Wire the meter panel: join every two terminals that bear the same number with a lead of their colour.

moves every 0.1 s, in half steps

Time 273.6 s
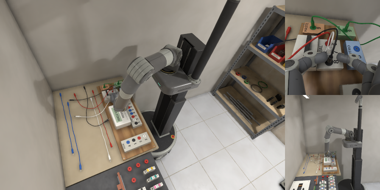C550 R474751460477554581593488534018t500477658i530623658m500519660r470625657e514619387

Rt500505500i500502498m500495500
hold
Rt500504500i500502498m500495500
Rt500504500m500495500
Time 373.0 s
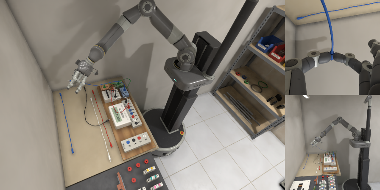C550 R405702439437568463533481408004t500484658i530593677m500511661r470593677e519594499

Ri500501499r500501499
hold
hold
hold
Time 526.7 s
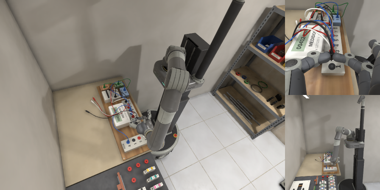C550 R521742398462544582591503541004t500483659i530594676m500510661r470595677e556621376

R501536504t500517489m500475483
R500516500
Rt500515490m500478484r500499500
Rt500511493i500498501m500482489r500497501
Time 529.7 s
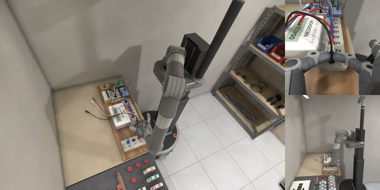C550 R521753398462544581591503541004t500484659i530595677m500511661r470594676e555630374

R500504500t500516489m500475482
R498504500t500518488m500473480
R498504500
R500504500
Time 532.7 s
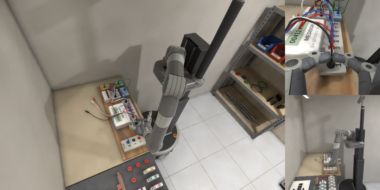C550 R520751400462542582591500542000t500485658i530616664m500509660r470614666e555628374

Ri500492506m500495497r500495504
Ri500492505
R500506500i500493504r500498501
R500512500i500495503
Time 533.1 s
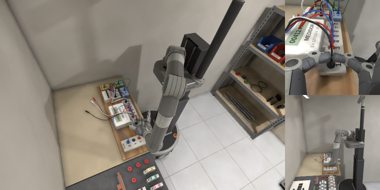C550 R520751400462542582591500542001t500485658i530606671m500509659r470607671e555629374

R500518498i500494503m500493497
R500520498t500506497i500494503m500492497
R500520500t500507496m500491496r500504497
R500526500t500508496i500495502m500490495
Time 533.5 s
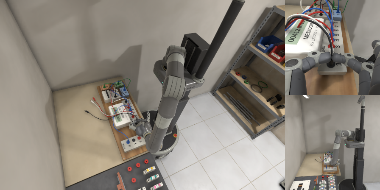C550 R520752400462542583591500541000t500485658i530600674m500509658r470603673e555630374

Rm500489495
Rt500509496i500496502m500488496
hold
hold
R500512498t500507496i500502499m500490496r500503498
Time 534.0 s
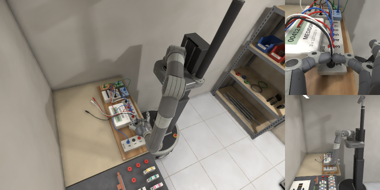C550 R520753400462542582591500541000t500485658i530595676m500509658r470602674e555630374

R498500500t500500498i500514492m500500499r500513491
R498498502t500493500i500522487m500510502r500520485
R500496498t500490501i500521486m500514502r500518487
R508486485t500490501i500516489m500513502
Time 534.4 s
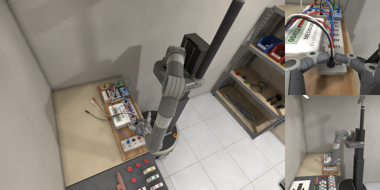C550 R520752400462542582591500542013t500480658i530615665m500517659r470614666e555629374

R513472468t500494500i500510492m500507501
R515452458t500498500m500502500r500505496
R511432459500498502500r500505496
R499414467491494505500r500505496
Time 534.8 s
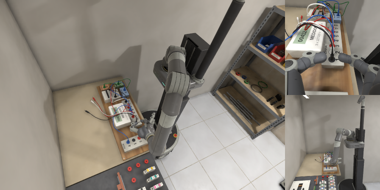C550 R523742391461543582590500543025t500475658i530624657m500523660r470621661e559622375

R487406478483490505500r500504496
R478410488474486508500
R470420499466484513500
R459428506459484516500
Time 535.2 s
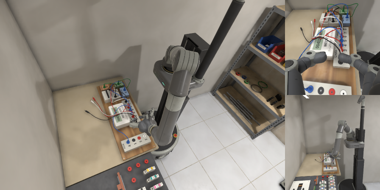C550 R518722388450555567585516550025t500475658i530624657m500523660r470624657e562597387

R449434512455488515500
R441440517451494514500
R434446522449498516500
R429456525447504516500
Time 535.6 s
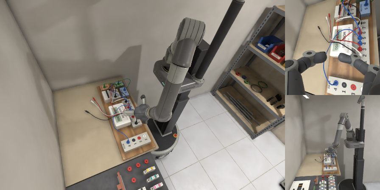C550 R507710390441568544579540546025t500475658i530624657m500523660r470625657e562574407

R427464527445512513500
R425472528448518510500
R422478530448522508500
R420484530448528506500
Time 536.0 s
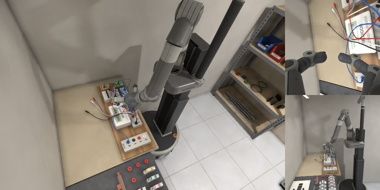C550 R490703396437575521578561516025t500475658i530624657m500523660r470625657e559564423

R420492530449532504500
R420498530451536502500
R422504530453540501500
R423508528453542501500
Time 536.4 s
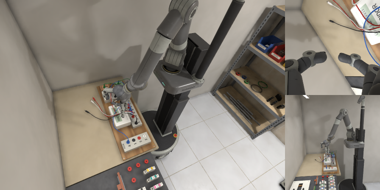C550 R473702402439579507574560471025t500475658i530624657m500523660r470625657e553563429

R423514528456542499500
R425520528456544497500
R427526529458548495500
R429530525461548494500
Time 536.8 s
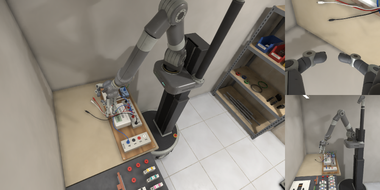C550 R454707409442582500554539426025t500475658i530624657m500523660r470625657e542566430

R431536525461550494500
R435544524462550494500
R438548522464550494500
R440554521466550495500
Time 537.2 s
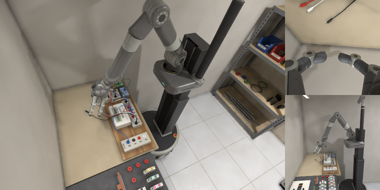C550 R440716414446584498521512403025t500475658i530624657m500523660r470625657e524573434

R445562517469548493500
R451572516471546493500
R455578515473544494500e420564532
R462588512481534495500e422572530
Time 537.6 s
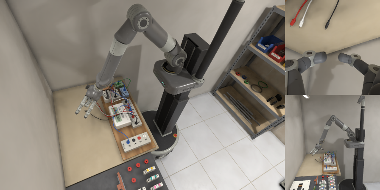C550 R429732418450587498485490402025t500475658i530624657m500523660r470625657e507585440

R470598509488518498500e422582532
R479598507494508501500e430582531
R485586504
R494568501
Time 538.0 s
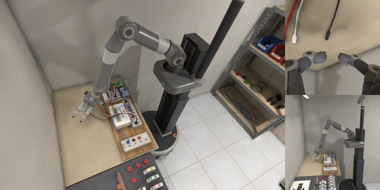C550 R424753420451587499475485404025t500475658i530624657m500523660r470625657e492603445

R498550500
R498530498
R500512500
hold
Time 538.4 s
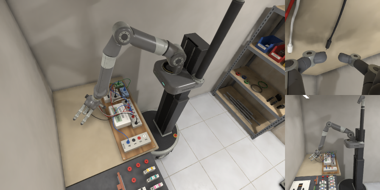C550 R423760420451587498476484404025t500475658i530624657m500523660r470625657e488609447

hold
R500502498
R500516500500504498500
R500528502500508498500
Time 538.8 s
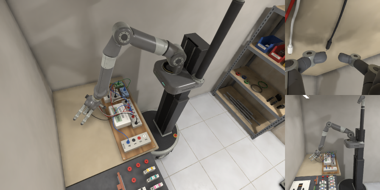C550 R423762421451587499475484405025t500475658i530624657m500523660r470625657e488611446

R500532502500506500500
R500530502
R502524502
R500516500
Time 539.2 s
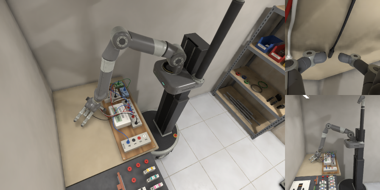C550 R423768421451587500472485405025t500475658i530624657m500523660r470625657e485616446

R500510500
hold
hold
Rt500504500m500495500
hold
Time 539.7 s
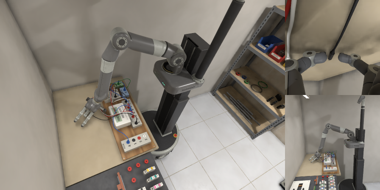C550 R423769421451587500472485405024t500476657i530624657m500523660r470625657e485617446

Rm500495500
Rt500503501m500495500
Rm500495500
Rt500503500m500495500
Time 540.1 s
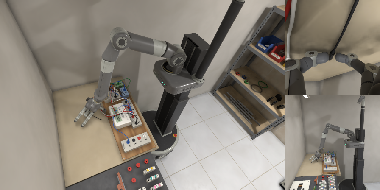C550 R423769421451587500472485405013t500480658i530624657m500516660r470625657e485617447

Rt500504500m500495500
Rt500504500m500495500
Rt500504500m500495500
Rt500500499m500498498r500499501
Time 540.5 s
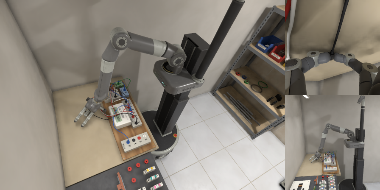C550 R423769421451587500472485405005t500483658i530624657m500511661r470625657e485617447

Rt500502498i500495504m500495496r500495505
Ri500493506m500494496r500493506
Rt500505498i500492506m500492497r500493506
Rt500504498i500492506m500493497r500492506
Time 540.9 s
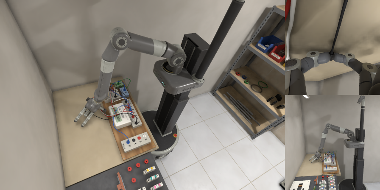C550 R423769421451587500472485405005t500483658i530618662m500511660r470619662e485618447

Ri500492506r500492506
Ri500492505r500492506
R500500500i500492505r500492505
Ri500492505r500492505
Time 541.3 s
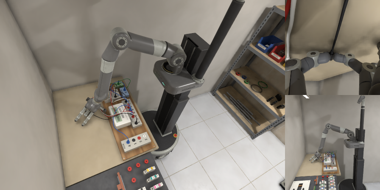C550 R423769421451587500472485405004t500483658i530608669m500511660r470609669e485617447

R500498500t500505498i500492505
R500494502t500506497i500492505m500491495r500494503
R500488502i500492505m500490495
R500484500t500507496i500494503m500489494r500496502
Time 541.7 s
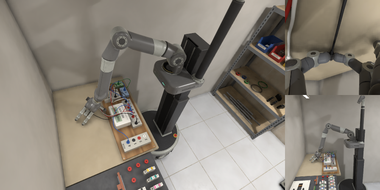C550 R423768421451587500472484405004t500483658i530603673m500511660r470602673e485616447

R500482498t500505497m500492495r500495502
R500480500t500504498i500498501m500493497
R500482500i500497501r500496502
hold
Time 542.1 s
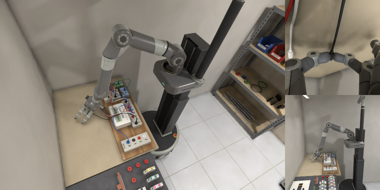C550 R423764421451587500472484405004t500483658i530598675m500511661r470596676e487613447

Rm500493496
hold
hold
R505492481t500507496i500502499m500490494r500502499e510492475
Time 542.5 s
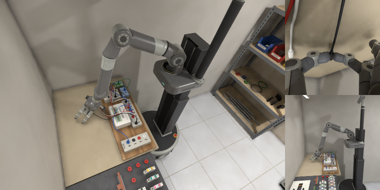C550 R423764421451587500472485405004t500483658i530595676m500510661r470595677e487612447

R509484457t500509495m500487492r500501499
R514478435t500510494i500501500m500486491
R519472422t500509495i500499500m500487492r500499500
R523466410
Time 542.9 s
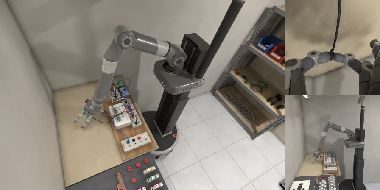C550 R426759408451587500472484405004t500483658i530596676m500511661r470595676e492609436

R526462403
R526460401
R528458403
R531454406
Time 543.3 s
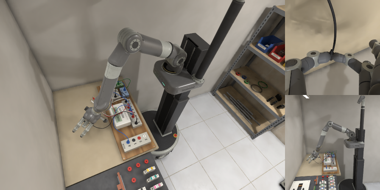C550 R432750386451587500472484405004t500483658i530595676m500511661r470595676e500605423

R535452408
R541450411
R546446416
R556446426
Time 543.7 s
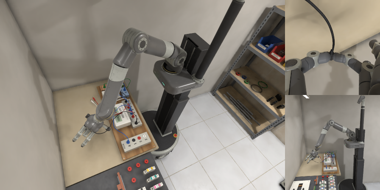C550 R441739366451587500472485405004t500483658i530595676m500510661r470595676e507600417

R565444434
R579448448
R585452463502496498500t500510494m500485491
R572464479515474494500e523472506
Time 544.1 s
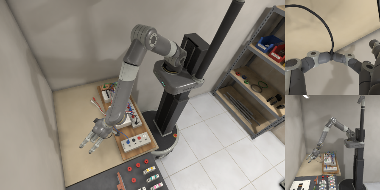C550 R458727354451587500473485405004t500483658i530595676m500510661r470595676e517592414

R554478490530448493500t500511493m500483489e506482513
R540488500538434492500t500513492m500480487
R538490502540430490500t500515491m500478485
R538490502540428490500t500516489m500476482
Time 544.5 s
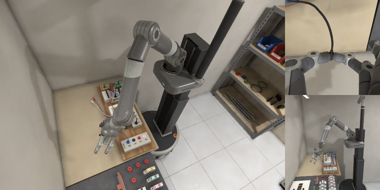C550 R469723353456590502520511403004t500483659i530595676m500510661r470595676e518588416

R536492502540426490500t500518488m500473480
R536494504540426492500
R536494506540426492500
R538496506540426492500
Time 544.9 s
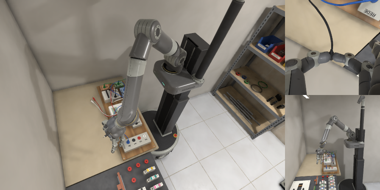C550 R477722354460591505564532430004t500483659i530595676m500510661r470595676e519587417

R539498506539426494500e504498499
R539498506539426494500
R541500509539428494500
R543502509541430496500
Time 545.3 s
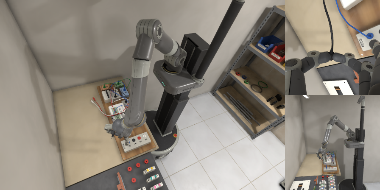C550 R487721356460591511591541496004t500483659i530595676m500510661r470595676e521586416

R545504509545432499500
R547508512546434501500
R549512512548436506500
R551514512551442510500
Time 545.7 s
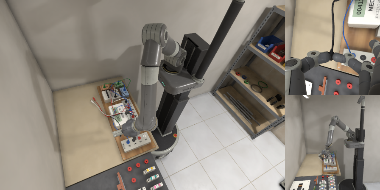C550 R497723358451585519577532555004t500483659i530595676m500510661r470595676e528588408

R555520513554448515500
R557528513558458519500
R556538515556466527500e580578404
R554552515553476535500e593604399
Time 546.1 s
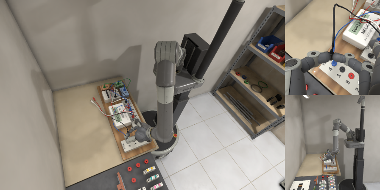C550 R508728362431565532549509587004t500483659i530595676m500510661r470595676e543599390

R550562514545484536500
R539570510528492527500
R525570510512498514500
R511558508t500515489i500498501m500478485r500498501
